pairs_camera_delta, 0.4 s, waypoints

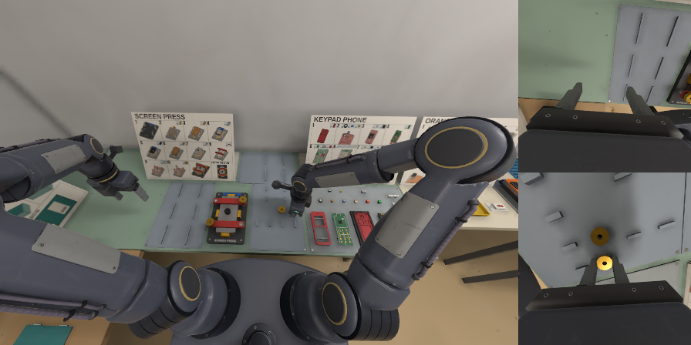R 141 156 699, 0 62 78, 26 -76 60, 27. L -442 85 599, 0 62 78, 100 3 -2, 82. Base. Camera 665, 0 -62 -79

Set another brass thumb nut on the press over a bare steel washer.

R: position x=-12 y=-7 z=-16 rotation rx=-0.1 ry=-2.7 rz=-3.5 grip=-7 | L: position x=+0 y=+0 z=+0 | base forward=+0 left=+0 turn_left=+0.0
